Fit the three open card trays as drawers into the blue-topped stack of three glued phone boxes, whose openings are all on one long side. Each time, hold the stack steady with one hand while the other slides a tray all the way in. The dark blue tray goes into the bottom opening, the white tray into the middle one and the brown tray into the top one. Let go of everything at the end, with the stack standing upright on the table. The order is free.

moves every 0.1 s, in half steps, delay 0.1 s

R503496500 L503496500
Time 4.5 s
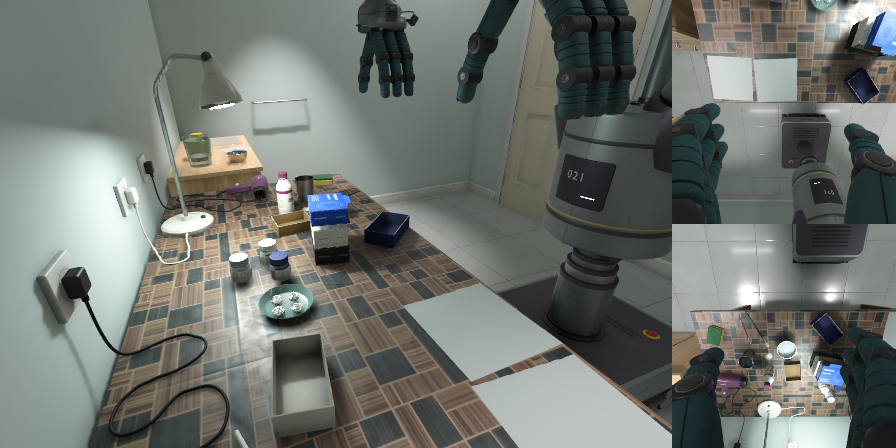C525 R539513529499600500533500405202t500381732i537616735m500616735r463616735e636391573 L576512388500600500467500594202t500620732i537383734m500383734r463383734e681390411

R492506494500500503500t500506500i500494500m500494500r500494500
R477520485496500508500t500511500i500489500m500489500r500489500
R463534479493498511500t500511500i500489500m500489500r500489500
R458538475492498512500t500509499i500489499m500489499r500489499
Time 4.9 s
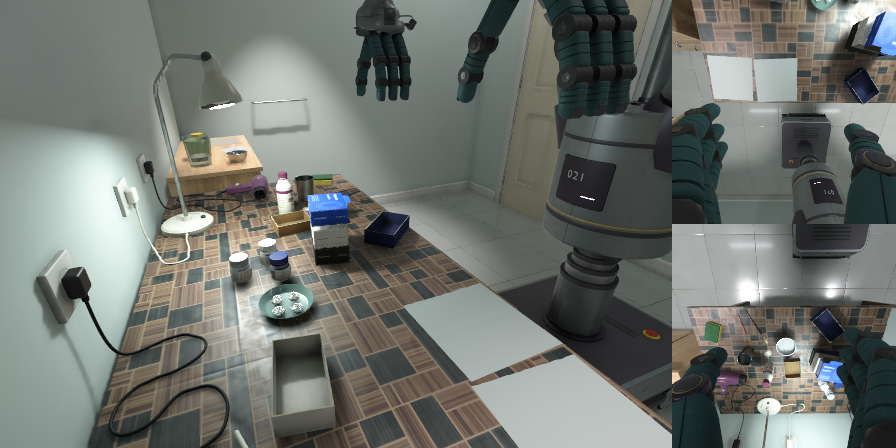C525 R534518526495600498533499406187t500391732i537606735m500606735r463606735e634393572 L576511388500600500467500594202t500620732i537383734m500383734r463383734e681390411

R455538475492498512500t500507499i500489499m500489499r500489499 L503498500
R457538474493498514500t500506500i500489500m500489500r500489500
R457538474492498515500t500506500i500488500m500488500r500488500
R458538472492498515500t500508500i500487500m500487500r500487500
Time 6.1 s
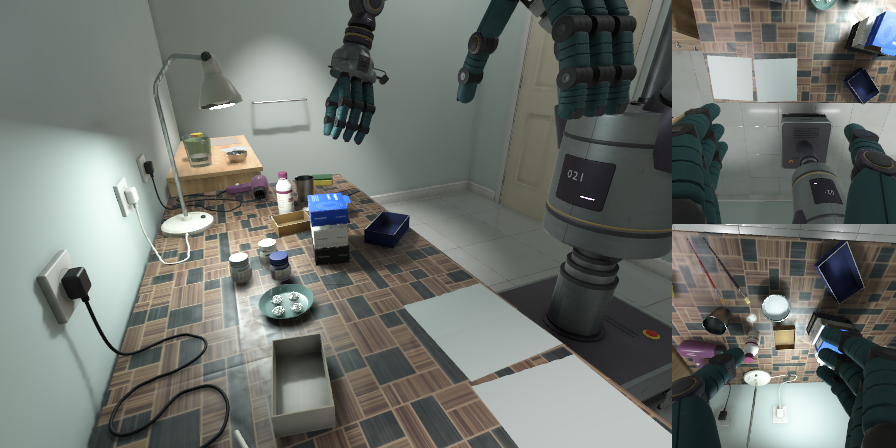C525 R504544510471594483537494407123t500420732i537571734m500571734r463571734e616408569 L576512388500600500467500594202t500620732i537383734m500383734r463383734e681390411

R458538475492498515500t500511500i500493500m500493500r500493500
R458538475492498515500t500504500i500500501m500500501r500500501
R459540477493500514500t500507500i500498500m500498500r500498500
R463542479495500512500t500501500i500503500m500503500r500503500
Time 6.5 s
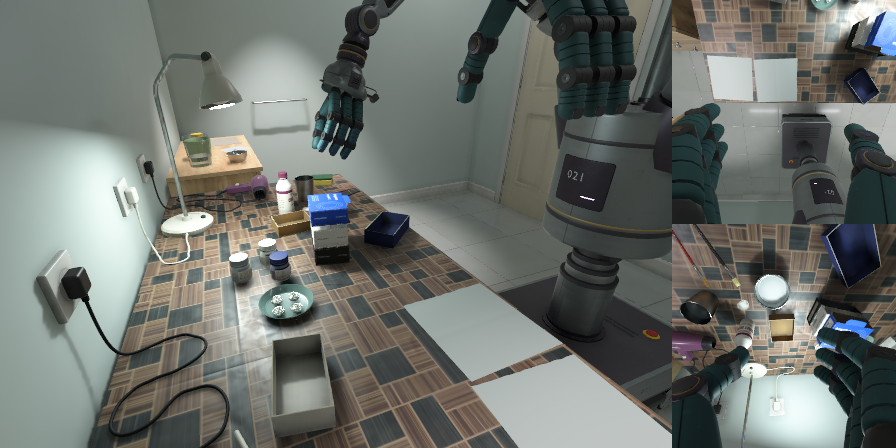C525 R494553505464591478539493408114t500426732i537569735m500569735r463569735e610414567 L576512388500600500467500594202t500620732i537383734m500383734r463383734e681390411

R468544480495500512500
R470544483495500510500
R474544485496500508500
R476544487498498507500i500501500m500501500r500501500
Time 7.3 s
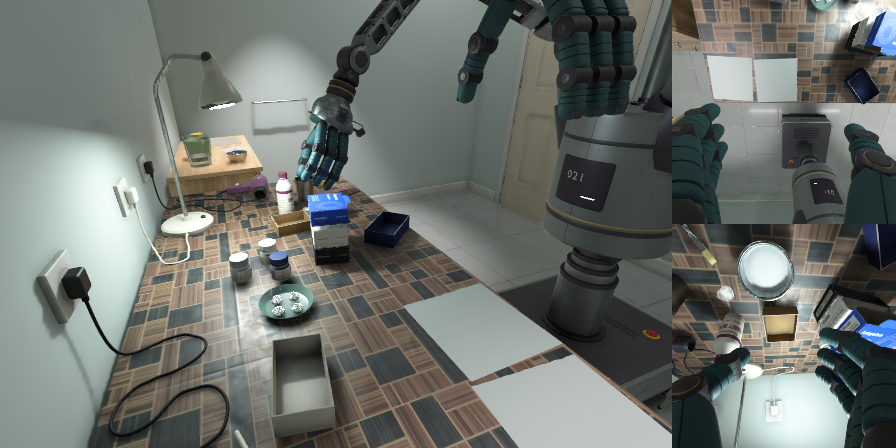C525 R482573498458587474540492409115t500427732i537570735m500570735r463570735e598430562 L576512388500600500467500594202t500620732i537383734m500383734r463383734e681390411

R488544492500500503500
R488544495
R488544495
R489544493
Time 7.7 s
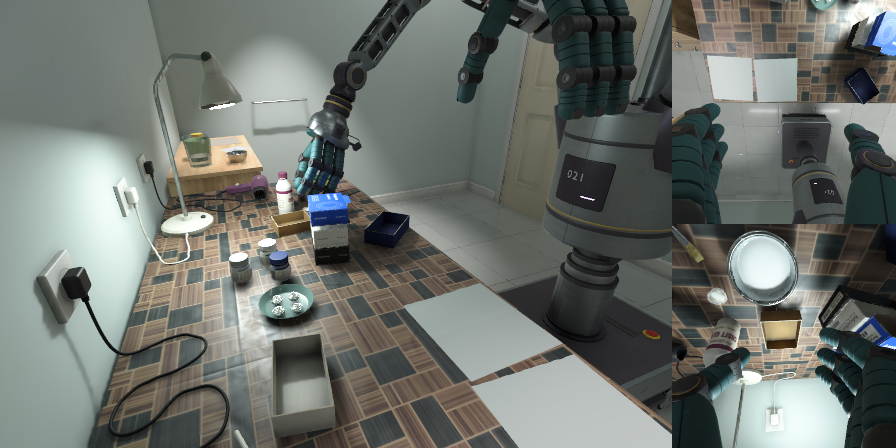C525 R479583497458587474540492409115t500427732i537570735m500570735r463570735e594438560 L576512388500600500467500594202t500620732i537383734m500383734r463383734e681390411

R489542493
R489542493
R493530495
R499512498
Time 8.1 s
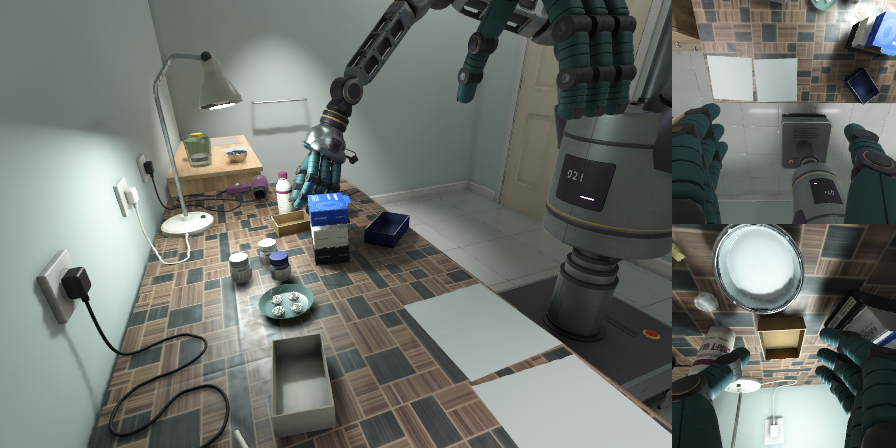C525 R476592496458587474540492409115t500427732i537570735m500570735r463570735e590446558 L576512388500600500467500594202t500620732i537383734m500383734r463383734e681390411

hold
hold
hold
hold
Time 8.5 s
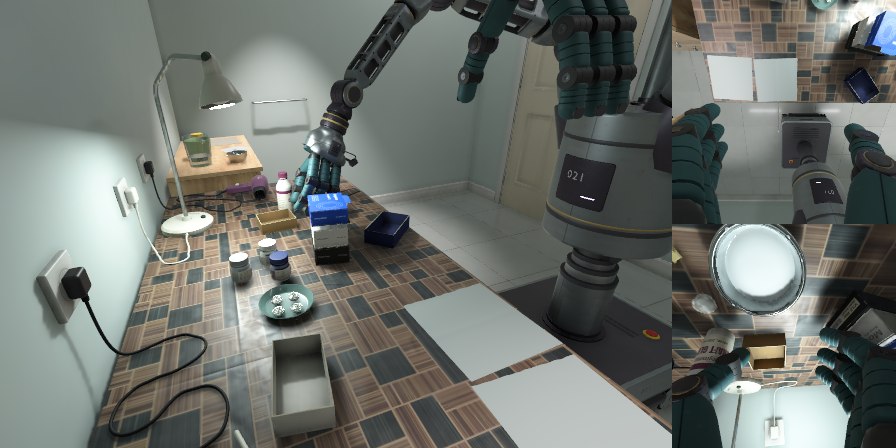C525 R476592496457586474540492409115t500427732i537570735m500570735r463570735e591446558 L576511388500600500467500594202t500620732i537383734m500383734r463383734e681390411

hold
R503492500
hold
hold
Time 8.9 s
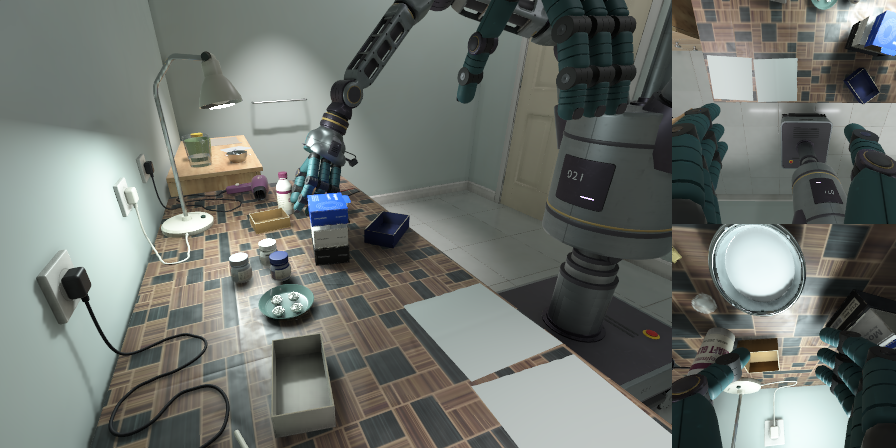C525 R476592496457586474540492409115t500427732i537570735m500570735r463570735e591445558 L576512388500600500467500594202t500620732i537383734m500383734r463383734e681390411

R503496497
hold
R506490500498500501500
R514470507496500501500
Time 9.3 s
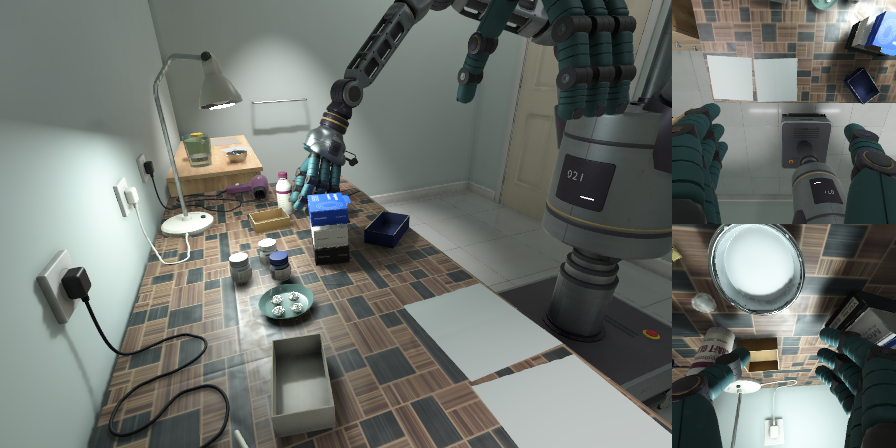C525 R476592495457586474540492409115t500427732i537570735m500570735r463570735e591445558 L576512388500600500467500594202t500620732i537383734m500383734r463383734e681390411

R521444509490500501500 L503496500
R521418503480502498500
R516408494473502496500
R494416471469504492500
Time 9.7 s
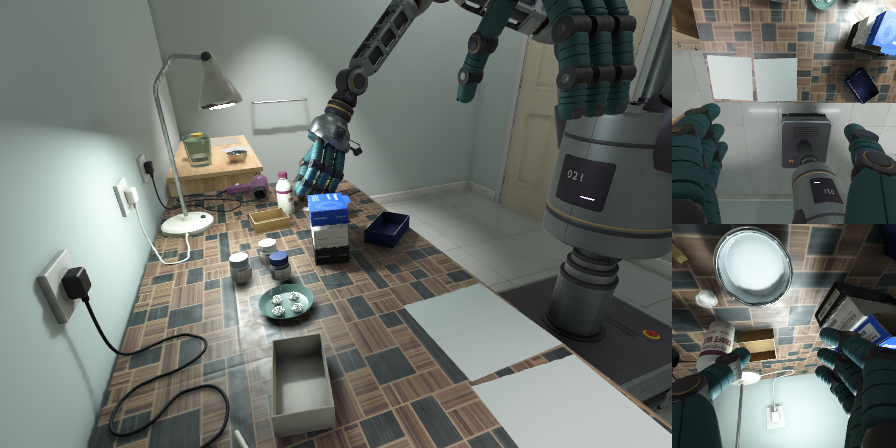C525 R480578495456582465539482410115t500427732i537570735m500570735r463570735e596438571 L576511388500600500467500594202t500620732i537383734m500383734r463383734e681390411

R470438449467506486500
R447472435467508483500
R432500435473508484500 L502498499
R425528446481510484500 L503496500
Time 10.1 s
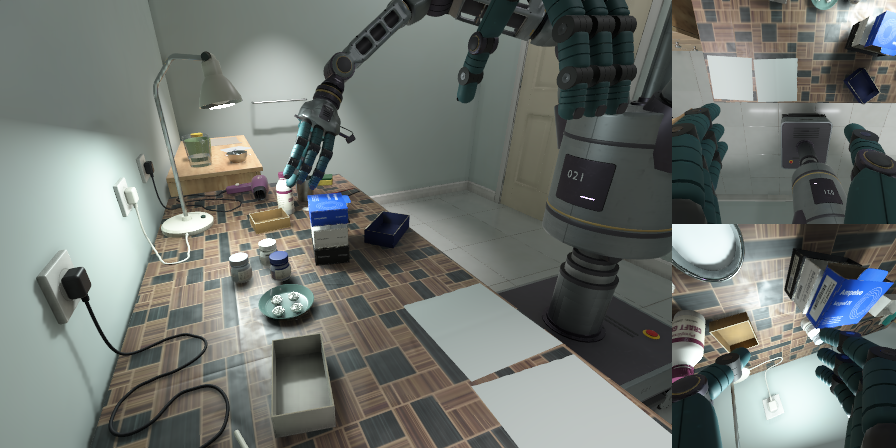C525 R471571483463579451530460413115t500427732i537570735m500570735r463570735e591453576 L576512388500600500467500594202t500620732i537383734m500383734r463383734e681390411

R427546457488510486500 L503496500
R435564476497510490500 L504496499
R445574494502512493500
R463572505506510498500 L504496499
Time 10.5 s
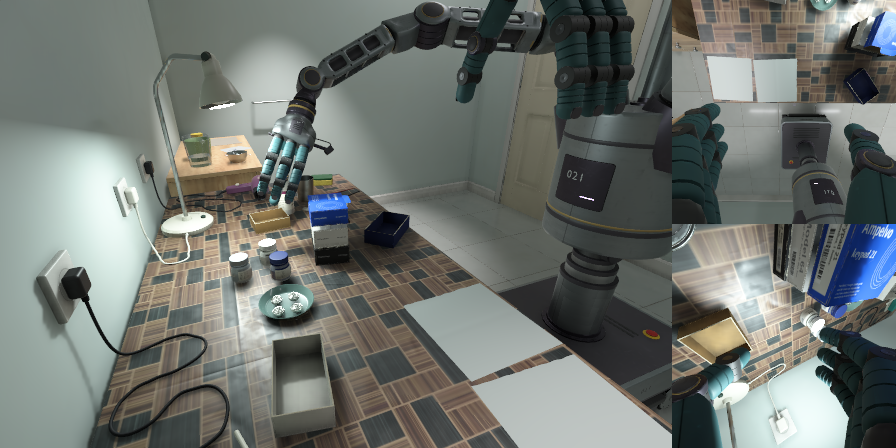C525 R457583478470581450520454413115t500427732i537570735m500570735r463570735e583477560 L576511388500600500467500594202t500620732i537383734m500383734r463383734e681390411

R479564510506508500500
R492554506
R500544500
R507526486
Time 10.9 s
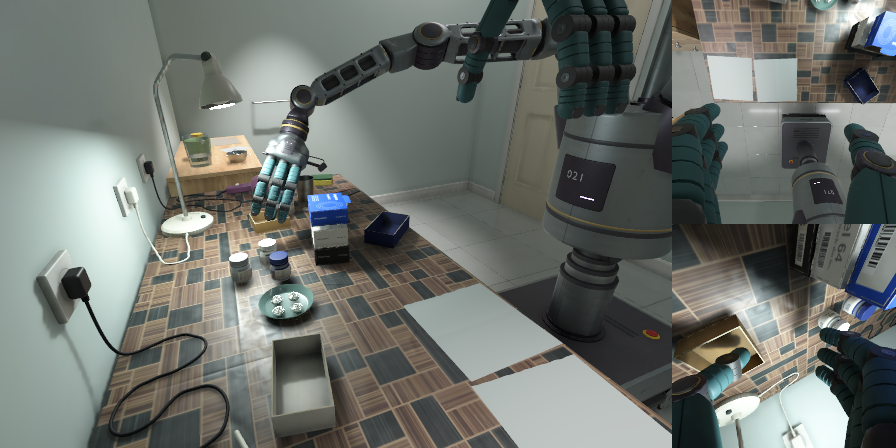C525 R454596479469582452517456412115t500427732i537570735m500570735r463570735e582488553 L576511388500600500467500594202t500620732i537383734m500383734r463383734e681390411

R509506474
R514496464 L504498499
R515496461
R513496463
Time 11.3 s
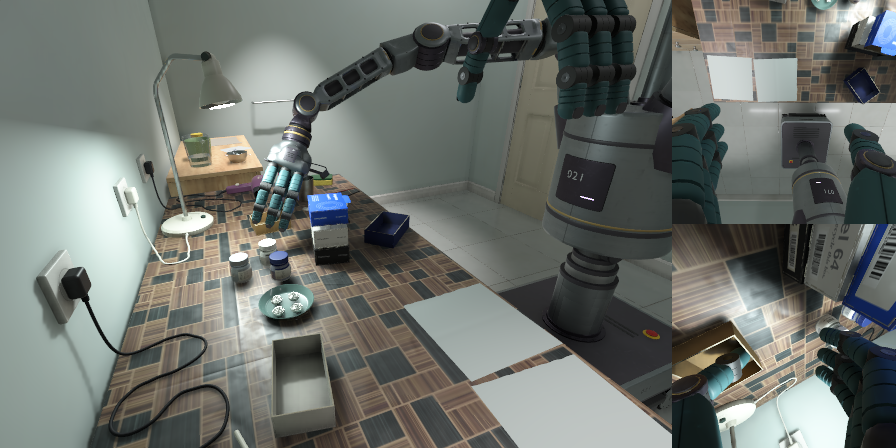C525 R456597473468582453517456412115t500427732i537570735m500570735r463570735e582487551 L576512388500600500467500594202t500620732i537383734m500383734r463383734e681390411

R513496463
R513496463
R513496466
R509494474
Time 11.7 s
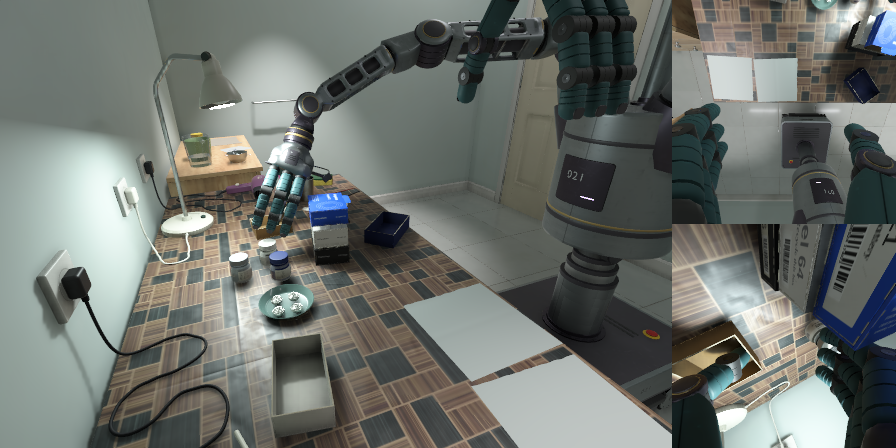C525 R458597465468582453517456412115t500427732i537570735m500570735r463570735e582486547 L576512388500600500467500594202t500620732i537383734m500383734r463383734e681390411

R504488486
R502468496 L501496502
R501448504501498502500 L501496502
R496448520508494506500
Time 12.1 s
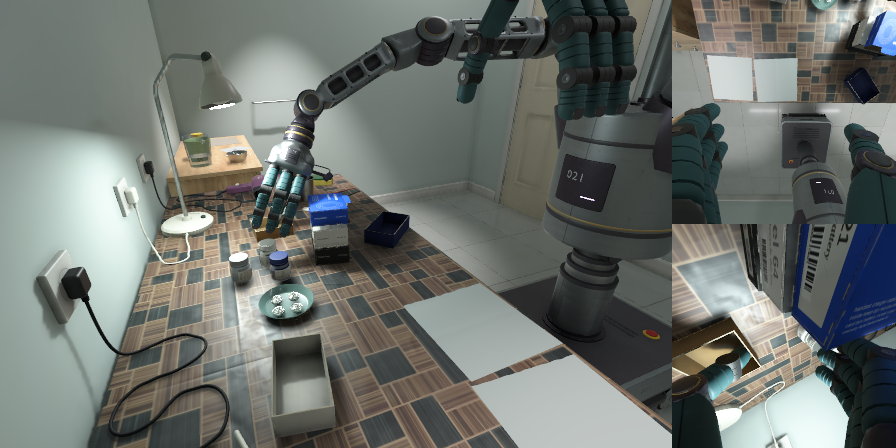C525 R458592463467582453517457412115t500427732i537570735m500570735r463570735e582481547 L576512388500600500467500594202t500620732i537383734m500383734r463383734e681390411

R490468535518490511500
R482490544523488515500
R479500544527486516500
R479506547527484516500
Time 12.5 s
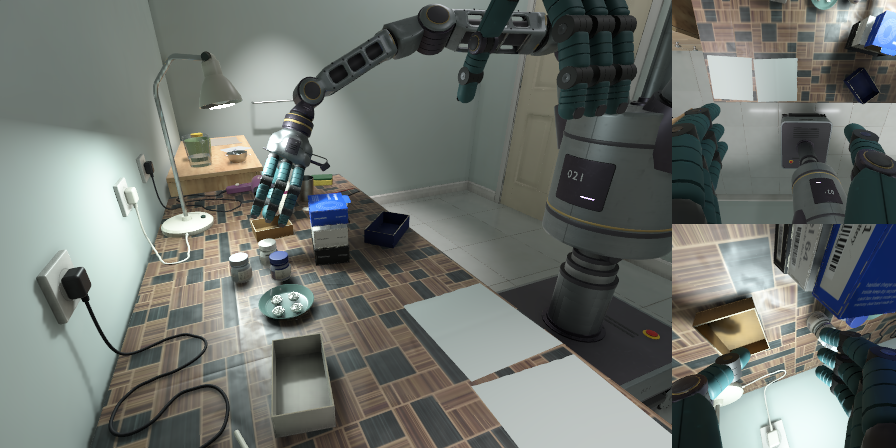C525 R454589472463585463529473408115t500427732i537570735m500570735r463570735e583476546 L576512388500600500467500594202t500620732i537383734m500383734r463383734e681390411

R479508547527484516500
R483506545522488513500
R490502537516492510500
R497498524509496508500
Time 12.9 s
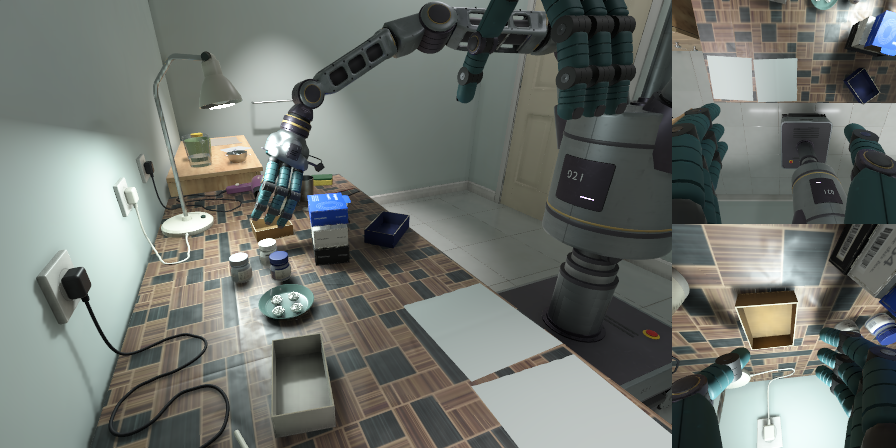C525 R450591481458586473539490409115t500427732i537570735m500570735r463570735e583475545 L576512388500600500467500594202t500620732i537383734m500383734r463383734e681390411

hold
R503496500
hold
hold
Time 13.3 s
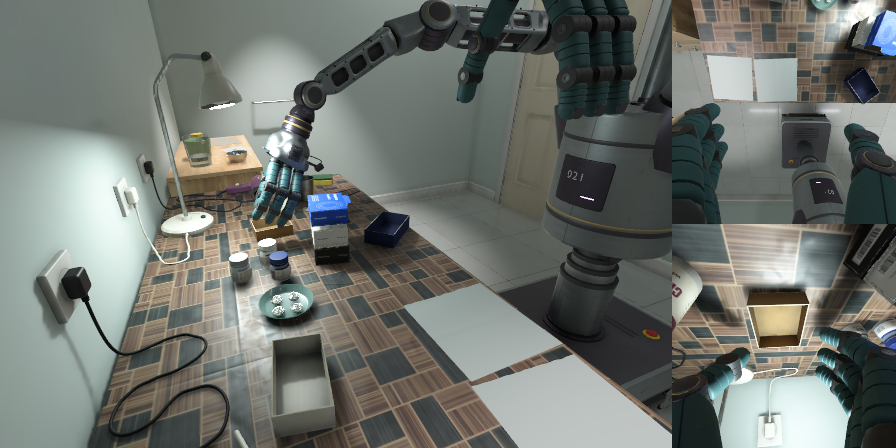C525 R449591482457586474540492409115t500427732i537570735m500570735r463570735e583474545 L576512388500600500467500594202t500620732i537383734m500383734r463383734e681390411

hold
R504494502
hold
hold
R504496502
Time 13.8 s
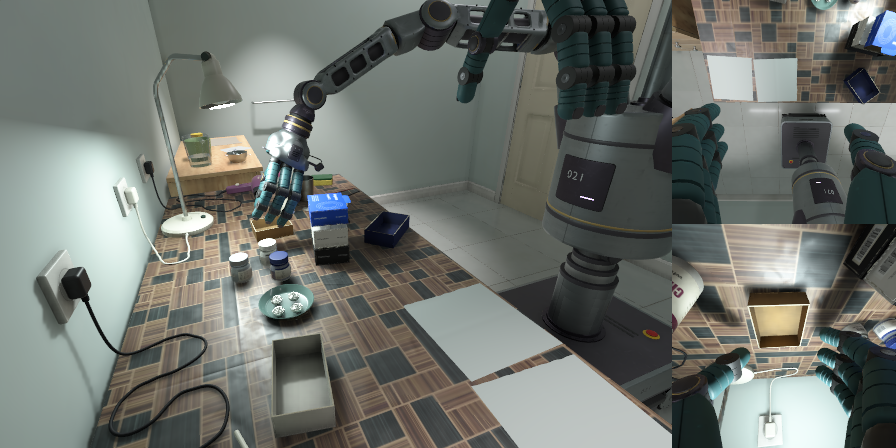C525 R450591483457586474540492409115t500427732i537570735m500570735r463570735e583473545 L576512388500600500467500594202t500620732i537383734m500383734r463383734e681390411

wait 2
R503518503500502500500t500506500i500494500m500494500r500494500
R504542505t500512500i500489500m500489500r500489500
R504558505500502500500t500512500i500488500m500488500r500488500
R504550505500504500500t500504500i500497500m500497500r500497500
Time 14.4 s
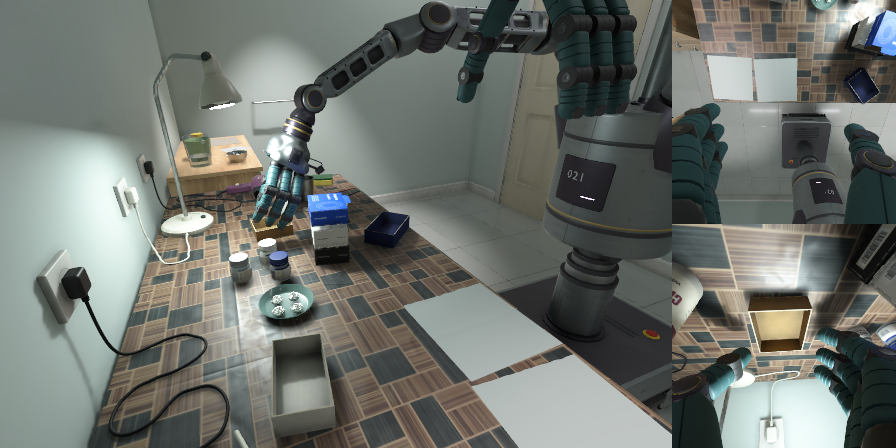C525 R450597483457586474539492408102t500434732i537563735m500563735r463563735e583479544 L576512388500600500467500594202t500620732i537383734m500383734r463383734e681390411

R504526505t500503500i500498500m500498500r500498500
Rt500502500i500498500m500498500r500498500
Rt500505500i500495500m500495500r500495500
Ri500495500m500495500r500495500
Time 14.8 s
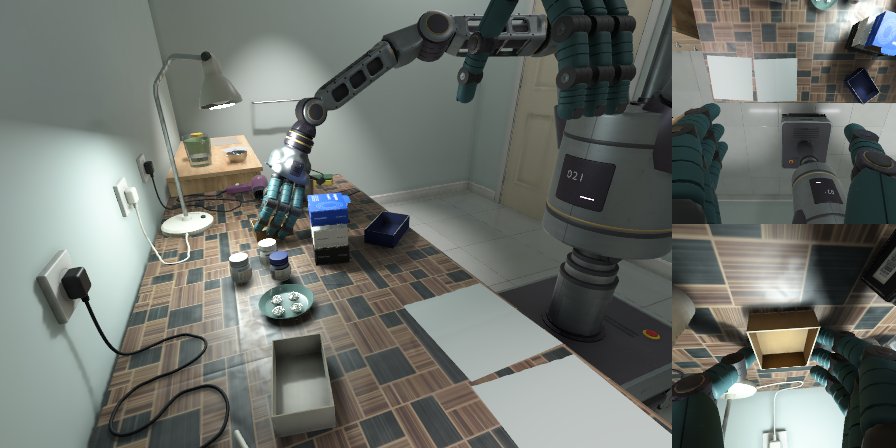C525 R450602484457586474538492408093t500438732i537560734m500560735r463560735e582481544 L576511388500600500467500594202t500620732i537383734m500383734r463383734e681390411

Ri500498500m500499500r500499500
R502494499t500506500i500497500m500497500r500498500
R503470497t500510499i500495500m500495500r500497500
R504442492m500495499
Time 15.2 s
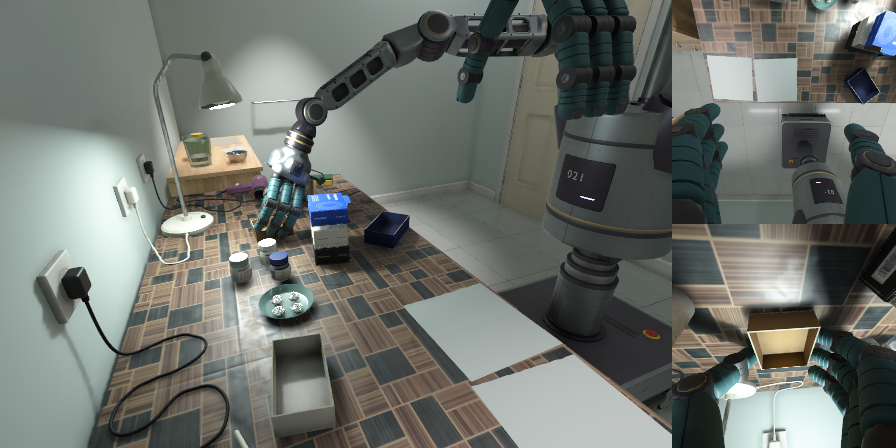C525 R450601483457587475538492408088t500442732i537557734m500558735r463556735e583480544 L576512388500600500467500594202t500620732i537383734m500383734r463383734e681390411

R509410477499500498500t500510498i500494499m500492499r500495499
R518402459496502493500t500507499m500493499
R518398448495502491500t500505500i500496500m500494500r500499500
R523402441495502491500t500503500i500497500m500495500
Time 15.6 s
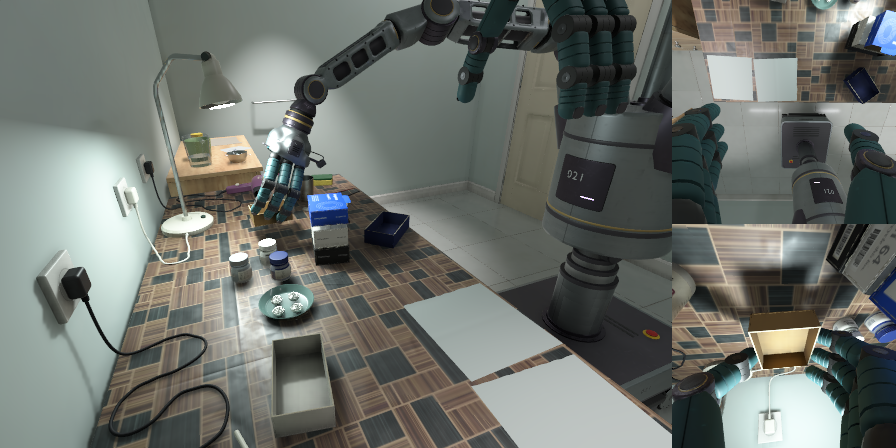C525 R452583476458587473536489408087t500443732i537556734m500558735r463551734e584467543 L576511388500600500467500594202t500620732i537383734m500383734r463383734e681390411

R528406437495500491500t500502500r500502501
R535412433495498491500i500498500m500496500
R540418429496496493500t500502500r500502500
R547426426498494494500
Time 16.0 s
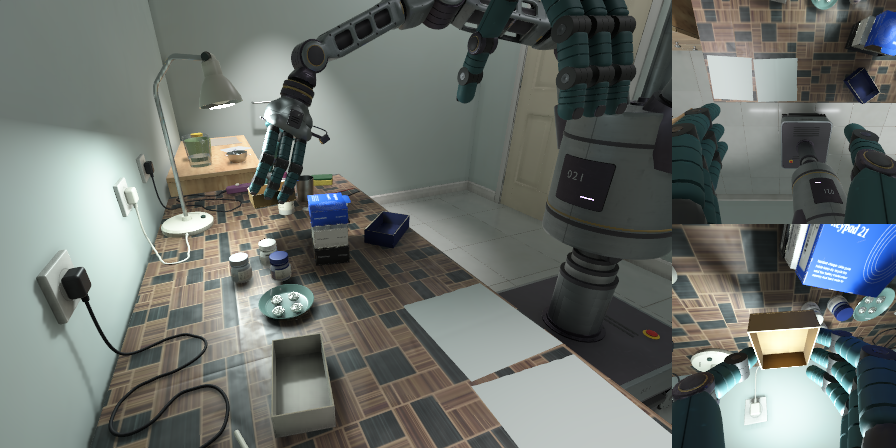C525 R458565463463588470536484408088t500442732i537557735m500558735r463553735e587457538 L576512388500600500467500594202t500620732i537383734m500383734r463383734e681390411

R553438421496492495500
R561450417497490497500m500496499
R565466416500486497500t500504499r500499500
R571480414500482497500m500495499
